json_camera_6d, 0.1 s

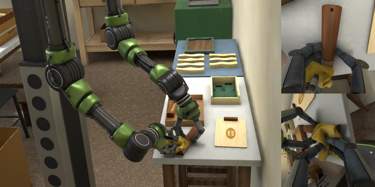R 117 190 1472, 51 38 77, -19 93 -32, 0, tips 0 -12 145, 12 2 145, -12 4 146. L 185 171 1537, 6 90 42, 88 15 -45, 29, tips 0 24 144, 12 -22 146, -12 -22 146. Base. Camera 826, -7 -91 -42
{"right": {"position": [0.117, 0.190, 1.472], "rotation": [0.838, -0.018, -0.546, -0.191, 0.927, -0.324], "gripper": 0.000, "thumb": [0.000, -0.012, 0.145], "index": [0.012, 0.002, 0.145], "middle": [-0.012, 0.004, 0.146]}, "left": {"position": [0.185, 0.171, 1.537], "rotation": [0.474, -0.399, 0.785, 0.879, 0.154, -0.452], "gripper": 0.029, "thumb": [0.000, 0.024, 0.144], "index": [0.012, -0.022, 0.146], "middle": [-0.012, -0.022, 0.146]}, "base": [0.000, 0.000, 0.000]}

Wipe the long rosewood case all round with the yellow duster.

{"right": {"position": [0.132, 0.180, 1.506], "rotation": [0.838, -0.007, -0.546, -0.200, 0.926, -0.319], "gripper": 0.000, "thumb": [0.000, 0.008, 0.135], "index": [0.012, -0.010, 0.139], "middle": [-0.012, -0.010, 0.139]}, "left": {"position": [0.184, 0.173, 1.540], "rotation": [0.473, -0.400, 0.785, 0.879, 0.154, -0.452], "gripper": 0.014, "thumb": [0.000, -0.003, 0.132], "index": [0.012, 0.000, 0.137], "middle": [-0.012, 0.001, 0.137]}, "base": [0.000, 0.000, 0.000]}
